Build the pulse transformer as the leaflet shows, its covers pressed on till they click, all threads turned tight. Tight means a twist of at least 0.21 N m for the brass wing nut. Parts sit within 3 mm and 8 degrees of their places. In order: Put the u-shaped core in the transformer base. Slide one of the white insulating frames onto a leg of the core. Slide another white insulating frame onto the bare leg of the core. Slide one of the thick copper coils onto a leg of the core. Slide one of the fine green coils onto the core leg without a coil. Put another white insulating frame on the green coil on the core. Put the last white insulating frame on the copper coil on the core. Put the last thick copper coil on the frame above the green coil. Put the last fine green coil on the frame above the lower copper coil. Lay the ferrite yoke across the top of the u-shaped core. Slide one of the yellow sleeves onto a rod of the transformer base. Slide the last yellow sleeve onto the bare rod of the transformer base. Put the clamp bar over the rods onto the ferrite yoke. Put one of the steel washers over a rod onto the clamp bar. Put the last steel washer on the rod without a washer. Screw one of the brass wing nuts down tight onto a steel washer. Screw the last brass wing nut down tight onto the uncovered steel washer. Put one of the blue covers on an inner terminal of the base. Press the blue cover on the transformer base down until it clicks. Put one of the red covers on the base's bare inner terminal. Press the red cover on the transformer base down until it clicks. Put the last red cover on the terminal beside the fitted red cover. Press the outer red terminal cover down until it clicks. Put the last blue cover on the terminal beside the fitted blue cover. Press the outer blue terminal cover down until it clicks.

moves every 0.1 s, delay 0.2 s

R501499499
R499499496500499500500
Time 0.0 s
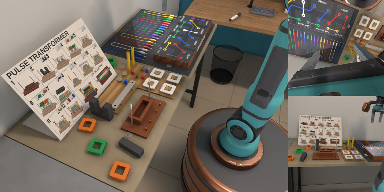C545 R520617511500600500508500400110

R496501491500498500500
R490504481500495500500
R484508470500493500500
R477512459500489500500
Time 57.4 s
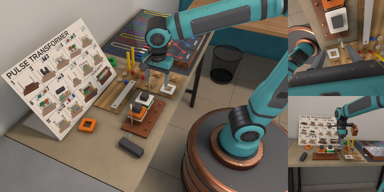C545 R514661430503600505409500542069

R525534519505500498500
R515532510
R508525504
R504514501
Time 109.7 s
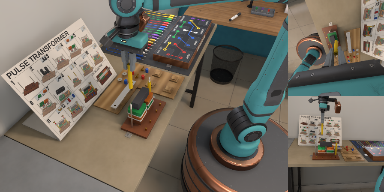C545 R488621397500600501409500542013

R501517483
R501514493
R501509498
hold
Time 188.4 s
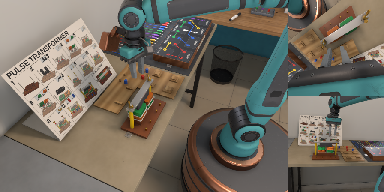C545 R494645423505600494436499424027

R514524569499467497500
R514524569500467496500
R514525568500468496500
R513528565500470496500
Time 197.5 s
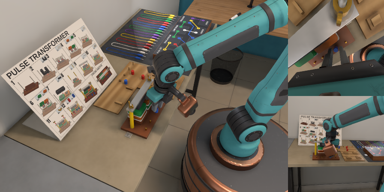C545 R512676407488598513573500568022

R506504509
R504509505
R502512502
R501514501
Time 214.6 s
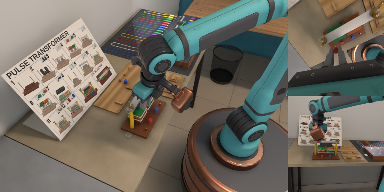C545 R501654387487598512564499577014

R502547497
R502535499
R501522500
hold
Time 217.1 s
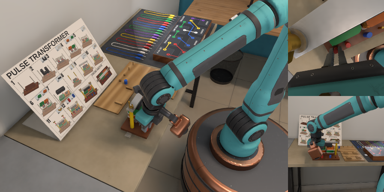C545 R501679384487598511564500577014

R500485500
R499485499
R496489498
R492494496
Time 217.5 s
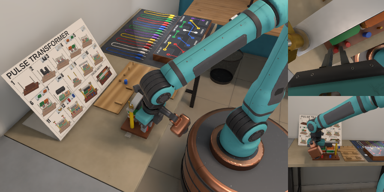C545 R502678384487598511564500577022

R490498494
R492504495
R496509497
R499512499
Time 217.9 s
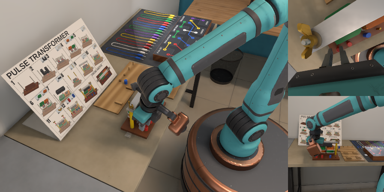C545 R499675383487598511564500577022

R500514500
R500515501
hold
hold
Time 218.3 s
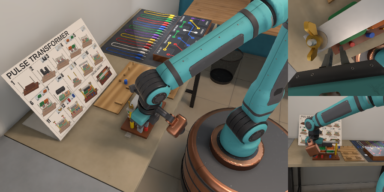C545 R498676382487598512564499577022

hold
R500501500499500501505
R500487500
R501470501
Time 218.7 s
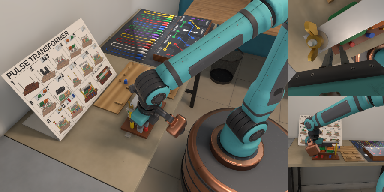C545 R498676382488598512564498577022

R502453502
R502441503
R501437506
R502440516
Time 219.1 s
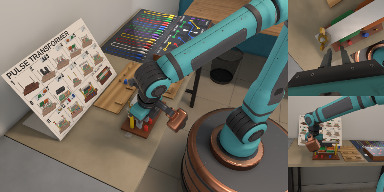C545 R498667382487598511564500577027

R502449527500499500500
R501465541500497500500
R497481553500497500500
R490496561500497500500
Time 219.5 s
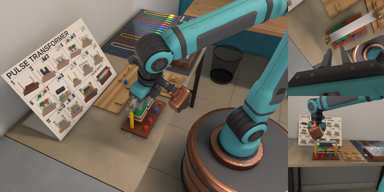C545 R498649388487598511563500578027

R485506565501497500500
R480513566501497501500
R479516567501497501500
R478517567501497501500
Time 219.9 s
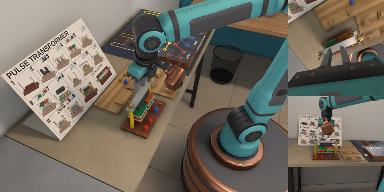C545 R495647407486599510560500580027

R478518567501496500500
R477518567501496500500
R478519565501497500500
R480525559501497500500
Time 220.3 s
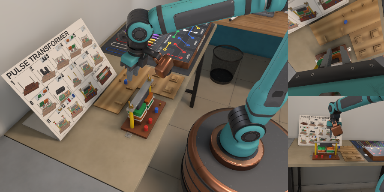C545 R487653429486599509557500582027

R483532550
R488538536
R493541523
R497535512
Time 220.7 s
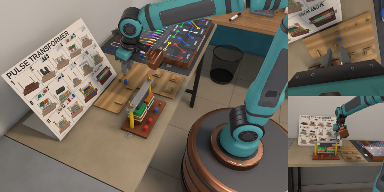C545 R480661447486599509554500584027

R499527505
R500515501
R501507500500499500500
hold
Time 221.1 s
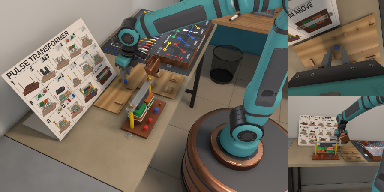C545 R478673452485598509554500584027

hold
hold
R501502499
R501506499
R501512499
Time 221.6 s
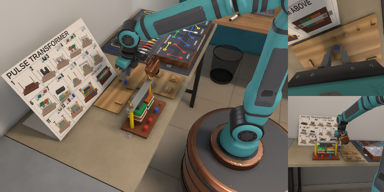C545 R479674452486599509553500585027

R500517499
R501517499
R501513499
R501507500
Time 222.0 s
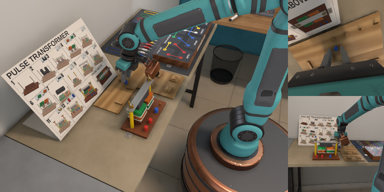C545 R479678452486599509553500585027

hold
hold
hold
hold
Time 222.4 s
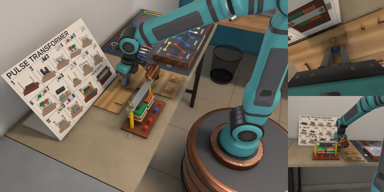C545 R479681452486599509553500585027

R501499499500500501473
hold
hold
hold
R500495500
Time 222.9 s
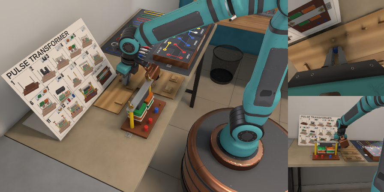C545 R479681452485598509553500585014

R501490500
R504482499
R509475496500501500500
R519470492
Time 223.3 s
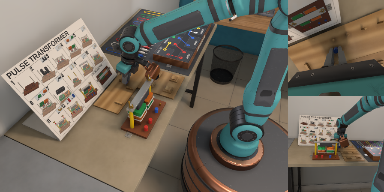C545 R479679451485598509553500585013

R530469488500502500500
R542471483500502500500
R551476479500503500500
R556480477500503500500
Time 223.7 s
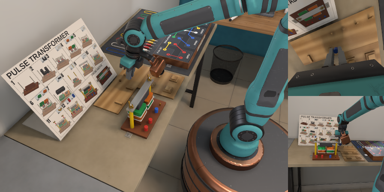C545 R485671449485598509554500584013

R559482477500503500500
R557484475500503500500
R554486473500503499500
R544491468500503499500
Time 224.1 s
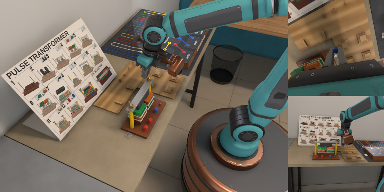C545 R503664442485598510557500582013

R531497462499504499500
R517506457499504500500
R504516453499504500500
R497524457500503500500
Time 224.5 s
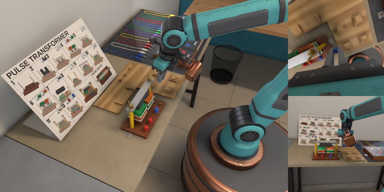C545 R517662431486598511561500580013

R495530465499503500500
R496530476
R497525487499501500500
R500517494
